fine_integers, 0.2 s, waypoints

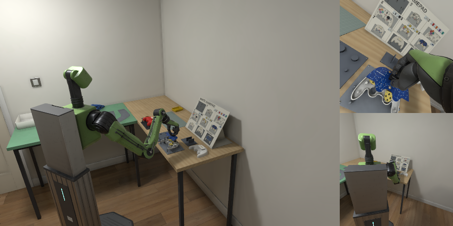R 566 -325 100, 0 0 -100, 80 -60 0, 11, tips 15 33 124, 24 59 125, 7 59 125, -10 42 56. Base. Camera -743 -1069 892, 80 47 -38, 49 -87 -4
56551,-32522,9954,28087,14054,-10,1090,1536,3289,12424,2414,5888,12511,662,5871,12539,-1008,4197,5577,0,0,0

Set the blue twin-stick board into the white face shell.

56673,-32547,9935,28085,14054,-5,0,1677,5035,11817,2255,5051,12228,565,5027,12155,-1005,4161,5647,-1,0,2
